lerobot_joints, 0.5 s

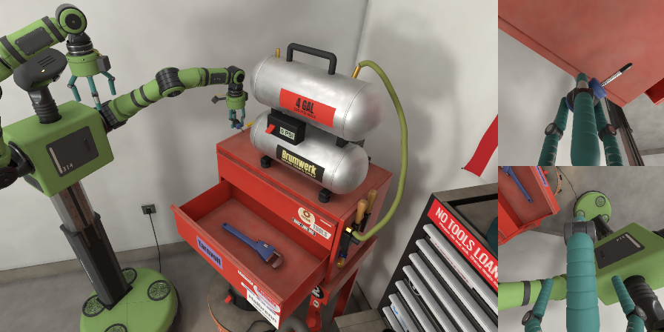R joints 162 -2 -107 62 -18 110 -114, 282 54 704, 0 0 -100, 0 -100 0, 102. L joints 124 16 110 68 45 77 158, 400 593 414, -3 4 -100, 78 -62 -5, 38. Torso joints 945. Camera 1130 -414 1113, -44 67 -60, 84 55 0
{"right_j1.pos": 161.8, "right_j2.pos": -2.2, "right_j3.pos": -106.8, "right_j4.pos": 61.5, "right_j5.pos": -17.7, "right_j6.pos": 109.9, "right_j7.pos": -113.7, "right_grip.pos": 100, "left_j1.pos": 124.1, "left_j2.pos": 16.1, "left_j3.pos": 110.0, "left_j4.pos": 68.4, "left_j5.pos": 45.2, "left_j6.pos": 76.5, "left_j7.pos": 158.0, "left_grip.pos": 37, "t1.pos": 944.6}

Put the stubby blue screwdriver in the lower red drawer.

{"right_j1.pos": 161.9, "right_j2.pos": -1.9, "right_j3.pos": -106.8, "right_j4.pos": 61.8, "right_j5.pos": -17.7, "right_j6.pos": 109.8, "right_j7.pos": -113.7, "right_grip.pos": 100, "left_j1.pos": 125.5, "left_j2.pos": 4.4, "left_j3.pos": 113.5, "left_j4.pos": 78.9, "left_j5.pos": 46.6, "left_j6.pos": 76.2, "left_j7.pos": 158.2, "left_grip.pos": 28, "t1.pos": 944.5}
